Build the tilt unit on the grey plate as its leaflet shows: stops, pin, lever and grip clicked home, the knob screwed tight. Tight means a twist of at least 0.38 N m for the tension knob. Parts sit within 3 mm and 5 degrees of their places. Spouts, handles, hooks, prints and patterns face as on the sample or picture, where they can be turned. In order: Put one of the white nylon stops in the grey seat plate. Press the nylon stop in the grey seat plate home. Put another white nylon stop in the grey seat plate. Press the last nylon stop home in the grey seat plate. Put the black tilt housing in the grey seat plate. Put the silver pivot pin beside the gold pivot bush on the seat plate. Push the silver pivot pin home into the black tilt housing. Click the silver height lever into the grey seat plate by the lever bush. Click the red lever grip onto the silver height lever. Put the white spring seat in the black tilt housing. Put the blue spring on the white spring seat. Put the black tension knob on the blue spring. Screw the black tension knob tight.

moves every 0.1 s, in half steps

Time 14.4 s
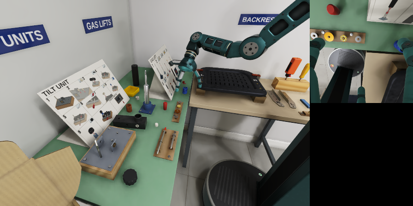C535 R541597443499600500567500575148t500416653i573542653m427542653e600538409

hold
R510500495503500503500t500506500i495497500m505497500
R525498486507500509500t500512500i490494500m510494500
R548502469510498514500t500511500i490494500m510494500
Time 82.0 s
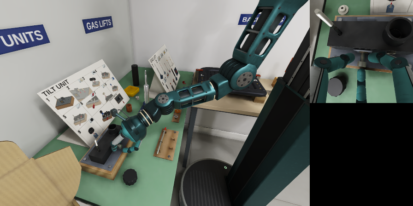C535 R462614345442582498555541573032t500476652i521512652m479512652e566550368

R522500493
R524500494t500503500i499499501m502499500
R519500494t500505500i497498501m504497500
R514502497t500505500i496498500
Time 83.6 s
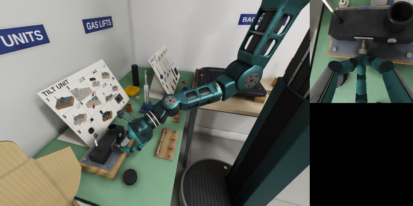C535 R467614343442582498555541573000t500493653i507504653m493504653e571551368

R490498503
R488498504
R486498503
R483496504
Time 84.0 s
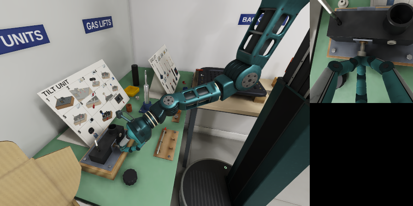C535 R466615344443582498555541573000t500493653i506504653m493504653e570551368

R479496505
R477496504t500505497i495497497
R477494504
Rt500505497i496498497
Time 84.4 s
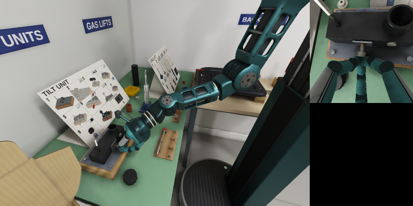C535 R465615344443582498555540573000t500492653i505503653m493504653e568550368

Rt500505498m506497497
Rt500504498
R484494503t500510495i490494494m512493492
Rt500521486i476486481m526485479
Rt500531477i465480466m537479464
R490492498t500532476i464479464m537478462
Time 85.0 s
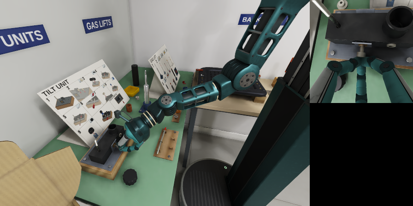C535 R465615344443582498555540573000t500494652i505503651m494503652e568550368

R495490496m537479463
R493490497
R487490499t500532477
R483488500
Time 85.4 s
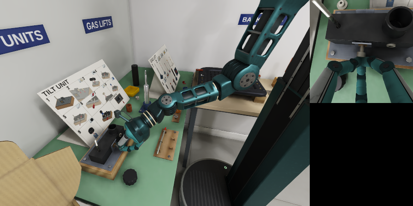C535 R465615344443582498556540573000t500494652i505503651m495503652e568550368

R476488502
R471488502
R467486502
hold
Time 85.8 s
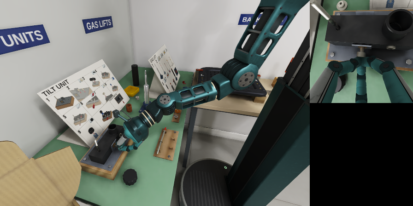C535 R464615345444583498556540573000t500494652i505503651m495503652e566550368

hold
hold
R481486499
hold
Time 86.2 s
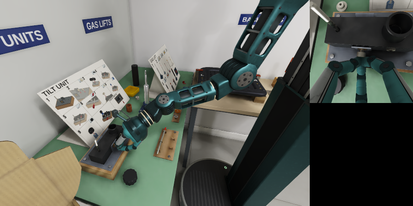C535 R463615345444583498556540573000t500494652i505503651m495503652e566550368

R476486502
R471486504
R468486505
R468486505
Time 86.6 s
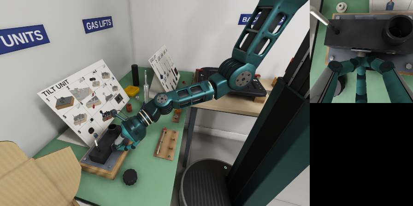C535 R462615345444583498556540573000t500494652i505503651m495503652e564549368

R466484504
R464484506
R462484505
hold
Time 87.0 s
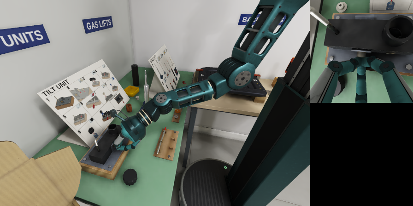C535 R462615345444583497556540573000t500494652i505503651m495503652e563549368

hold
R485484501
R510484497502498505500t500531477i464479465m536479464
R542488503506484500500t500521485i474485477m527484476
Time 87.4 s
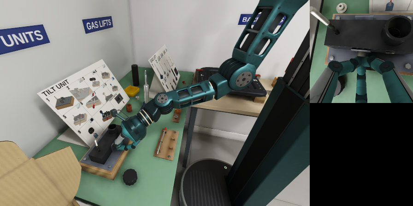C535 R462614345443582498555540573000t500494652i505503651m495503652e566550368

R573496515510468491500t500501495i495497494m505497493
R590502534516456485500t500486500i512507501m489506500
R590502549520450480500t500485501i513508502m487507501
R588506557523448474500i512507502
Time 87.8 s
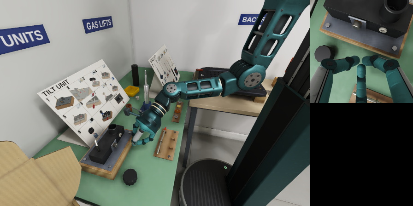C535 R480614352453588492534526590013t500484652i512507651m488507651e576552371

R581508558522448470500
R577508557522448465500
R573510555520450465500
R563516547518456464500
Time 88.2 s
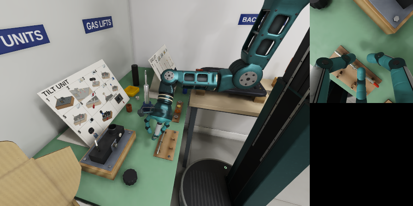C535 R495616362474596492505509599026t500478653i518511652m482511653e575552373

R550520538515460465500
R533520525513468471500
R518518515508478479500
R508512507504488489500
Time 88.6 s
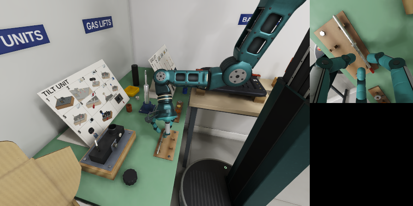C535 R506620370498600499478501597027t500478653i519511652m481511653e567550375

hold
hold
hold
R498508499
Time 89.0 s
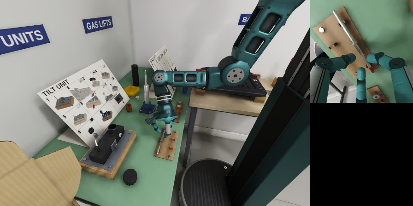C535 R507621370500600500476500597027t500478653i519511652m481511653e566550375

R499518497
R501522498
R500522500t500504500i498499501m503498500
R500516500t500506500i496498501m505497500
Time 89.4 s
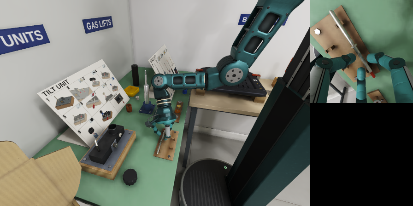C535 R506625370500600500476500597026t500479653i519511652m482511653e564549375

R500508500i496498500
R500504500t500506500i495497500m505497500
Rt500506500i495497500m505497500
Rt500506500i495497500m505497500
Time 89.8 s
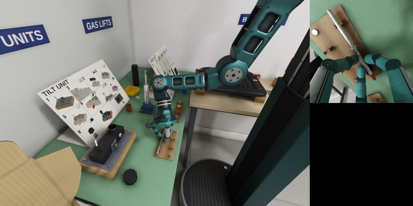C535 R506626370500600500476500597013t500486653i514508653m487507653e564549375

Rt500500499i497498499m506497499
Ri499499499m507496499
Rm507496499
Rt500502499i496498498m504498498
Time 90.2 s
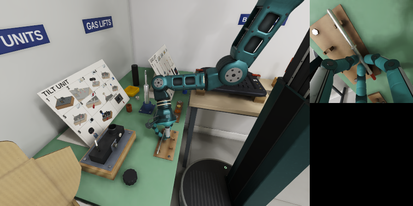C535 R506626370500600500476500597011t500486652i514508653m490506655e564549375

Rt500514493i482489489m518490487
Rt500525486i468482476m531482473
Rt500530480i461477464m538478463
R498496499502502501500m535480465
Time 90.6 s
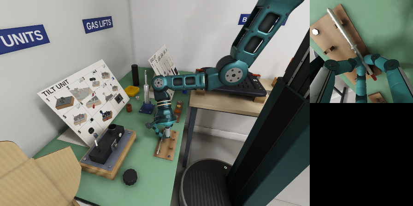C535 R507627370500600500476500597002t500493650i512507653m494503651e564549375

R498480499502506501500t500524482m534480466
R497466497500514500500t500522484i463479468m531482470
R491464490500534504500t500523484i463479467m532482469
R487470482500554506500t500522484i463479468m531482470
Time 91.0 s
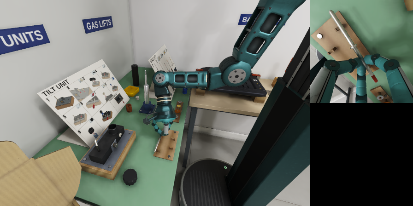C535 R505621369499600501489499599001t500494649i512507653m495503651e568550374

R485474473498564506500t500517489i469482476m526485478
R479478466496566505500t500519488i467481474m528484476
R473480464492566503500t500521485i464479469m531482471
R472482466488568504500t500524483i461478465m533481467
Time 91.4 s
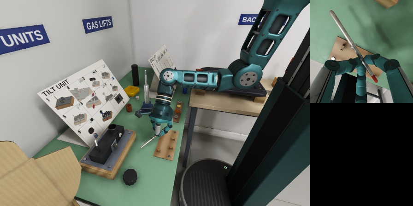C535 R501616362496600499537502593002t500493649i513507653m495503651e575552372

R472486468484566503500
R471490470478564502500
R470492472474564501500
R469496473472562500500
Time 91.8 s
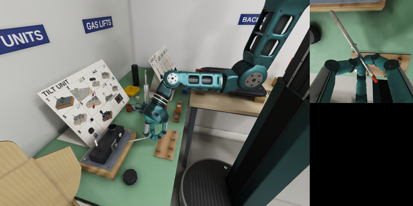C535 R494613355492599487576515563001t500494649i512507653m495503651e578552371

R467500479473558498500
R470502482474552496500
R475502488475540497500
R483502494482528497500
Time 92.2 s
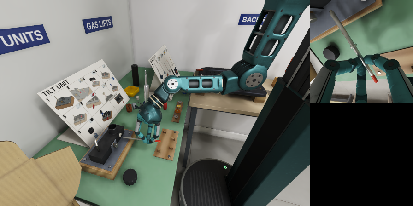C535 R487613351486595472594522527001t500494649i512507653m495503651e577552371

R493502497492516499500
hold
hold
R502500501500500500500
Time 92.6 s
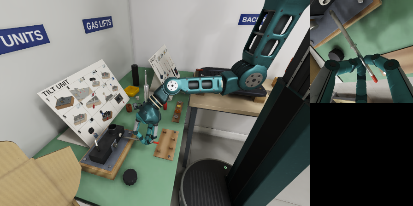C535 R486614351485594469596522519001t500494649i512507653m495503651e577552371

hold
R499500504500504504500
R496498505502506507500
R495498502502504505500
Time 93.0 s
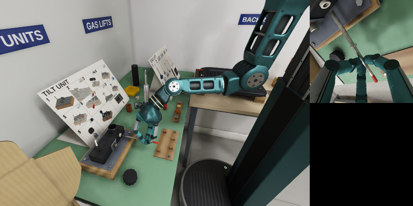C535 R486614351481594470595525517001t500494649i512507653m495503651e579552371

R490498503
R489500502
R489500502
R490500503
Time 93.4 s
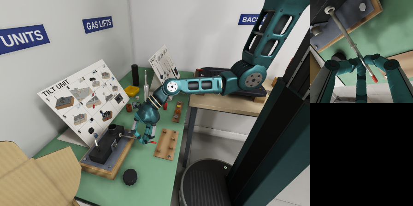C535 R484614352481594471595525517001t500494649i512507653m495503651e577552371

R492500503
R492498503
R492498503
hold
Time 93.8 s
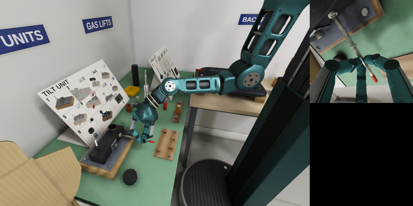C535 R482614352481594471595525517001t500494649i512507653m495503651e575552371

hold
R500500500
hold
R497500501
R485500505
R470500510
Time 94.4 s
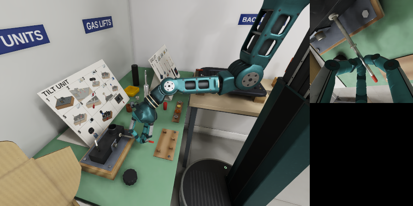C535 R481614353481594471595525517001t500494649i512507653m495503651e574551371

R462498511
R460498510
R462500511
R464500510
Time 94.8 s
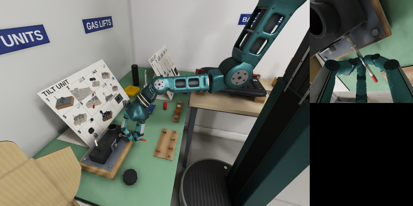C535 R472614355481594471595525517001t500494649i512507653m495503651e565550372

R473498509t500519487i466481473m529484475
R480498507t500516490i470483478m525486480
R485500505
R486500503
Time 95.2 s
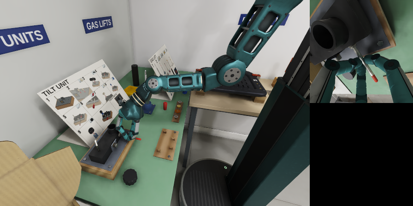C535 R468614356481594471595525517002t500493649i513507653m494503651e560548372

R483498504t500519487i467481473m528484475
R481500504t500521485i464479469m531482471
R481500504t500524483i461478465m533481467
hold
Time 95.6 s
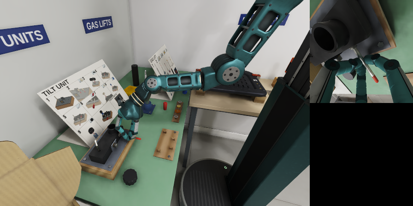C535 R467614357482594471596524517001t500494649i512507653m495503651e558548373

Rm533481467
hold
R484498503
R489498500
R496498499
R503498499
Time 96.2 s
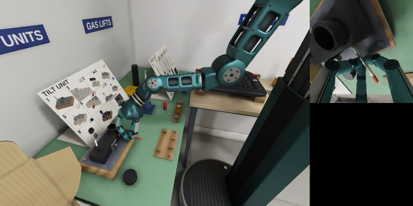C535 R468614357481594471595525517001t500494649i513507653m495503651e559548372

R508498497t500523484m533481468
Rt500515490i470483476m524486479
Rt500498499i489494492m504498495
Rt500486503i504503499m488507501
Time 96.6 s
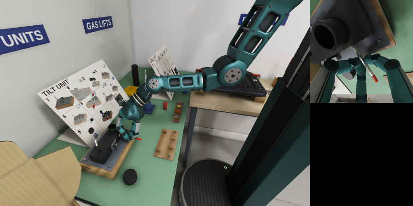C535 R468614356480594471595525517004t500492649i513508653m494504650e561549372

Rt500484504i506504500m486508502
Rt500484504i507504500m484509503
Rt500494501m491505501
Rt500499500i501501500m498501500
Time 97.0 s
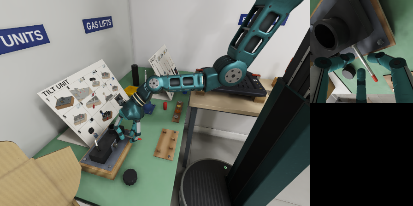C535 R468614356480594471595525517031t500476653i520512652m479512652e561549372

Rt500502500
hold
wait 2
R507478509501500503500t500497500i502501500m498501500
R517458523502504505500t500492500i507504500m493504500
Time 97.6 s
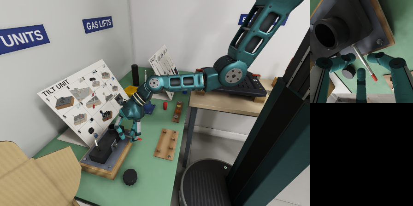C535 R469612357480594471595526517029t500477653i519511652m480511652e562549372

R536460552508512518500t500489500i510506500m490506500
R554472578514520531500
R565486595518524530500
R567496600519524524500
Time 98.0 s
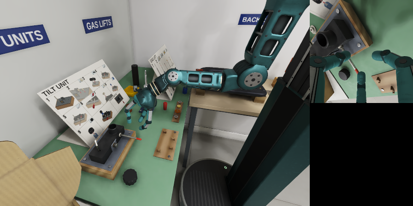C535 R479605372461590483591541508050t500467653i529517652m471517652e582552372

R566502604516526519500
R564504603514526514500
R563506605514526509500
R564508603512526507500
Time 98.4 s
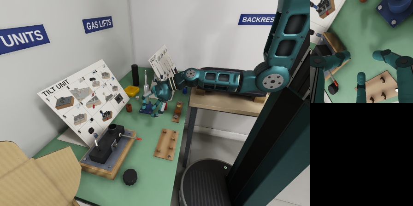C535 R492605395449586501586551496051t500466653i529517652m470517652e595552366

R564508603509526505500
R564510603507526505500
R559516599505526504500
R552524588502524505500
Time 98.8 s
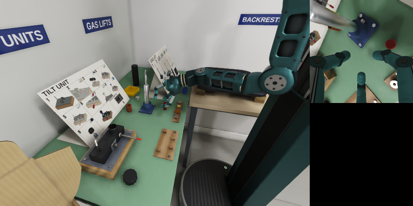C535 R504607415447584514582555484051t500466653i529517652m470517652e596551361

R538530568498518506500
R525530546496514505500
R513520522497508501500
hold
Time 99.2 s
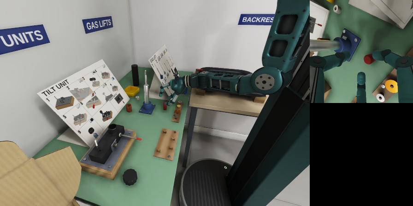C535 R512613428446582519577557473051t500466653i530517652m470517652e592552362

hold
hold
R500500500
R499502502
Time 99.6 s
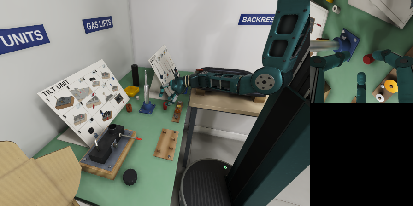C535 R512613428446582519578557473051t500466653i530517652m470517652e592552362

R499514502
R498524499499502502500
R498528499
R500530500
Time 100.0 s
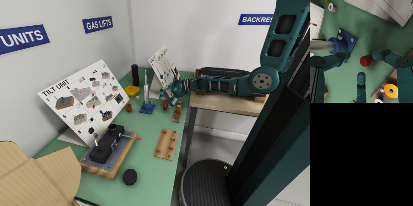C535 R512618428446582519577558472051t500466653i530517652m470517652e591552364

R500530500
R500528500t500504500i498499500m502499500
R500520500t500506500i496498500m504498500
R500510500t500506500
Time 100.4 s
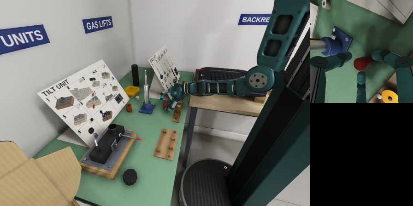C535 R512623428446582519577558472045t500471653i527516652m473516652e589552366

R500504500t500506500i496498500m504498500
Rt500506500i496498500m504498500
Rt500506500i496498500m504498500
Rt500506500i496498500m504498500
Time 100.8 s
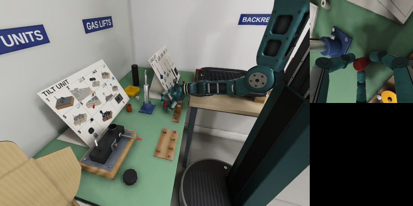C535 R512624428446582519577558472034t500478653i523513652m477513652e589552366

Rt500506500i496498500m504498500
Rt500506500i496498500m504498500
Rt500506500i496498500m504498500
Rt500506500i496497500m504498500
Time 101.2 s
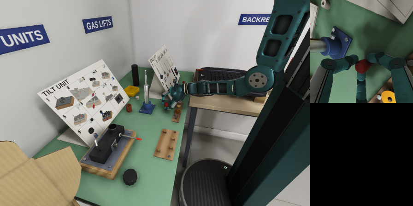C535 R512624428446582519577558472023t500485653i519511653m481511652e589552366

Rt500506499i496497500m504498500
Rt500506497i493496497m506496497
Rt500517490i478487487m521488487
Rt500527481i466480473m533481474
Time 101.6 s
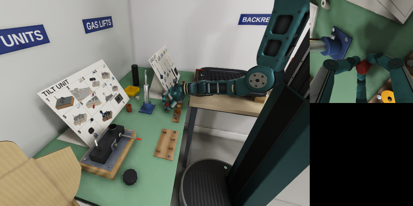C535 R512624428446582519577557472016t500490651i517510652m483510651e589552366

Rt500528480i463479468m536479470
Rt500525482i463479469
Rt500524484m535480472
R498498499t500523484i464480470
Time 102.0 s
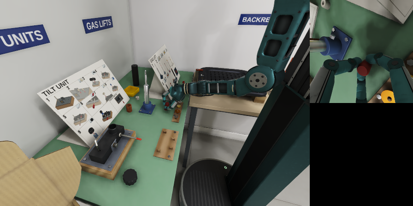C535 R512624428446582519577557472014t500492649i516509651m484509651e589552366

R498486495507496498500i464480470
R497474486514488497500
R493472467526478495500t500523485i463480470m536481472
R487476450539468493500i463480469m536481471
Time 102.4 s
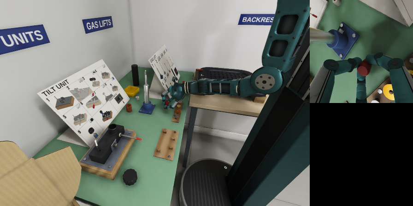C535 R511619425446581523580558485014t500492649i516509651m484509651e592552363

R482478433545460494500i463480469m536481471
R481480426547456494500i463480469m536481471
R478486421546454498500i463480469m536481471
R475490420545452500500t500522485i463481469m536481471
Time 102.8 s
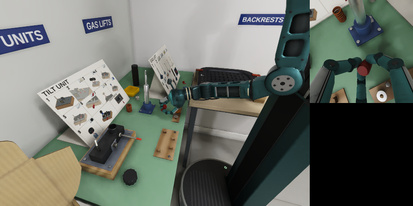C535 R506615408439572533579550536014t500492649i516509651m484509651e600550359

R475492420542452501500i463481469m536481471
R475494420541452505500i462481469m537482471
R475498418542450507500i462481469m537482471
R475500418541450509500i462481469m537482471
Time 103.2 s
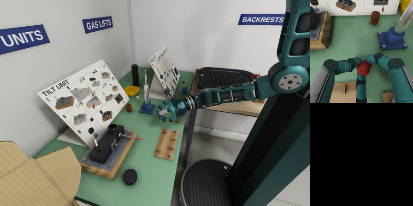C535 R500613390425559530557534575014t500492649i516509651m484509651e604550362

R480500418543450512500t500522486i462481469m537482471
R483498415542452514500i462481469m537482471
R488500414543454516500i462481469m537482471
R489502415542454518500i462482469m537482471
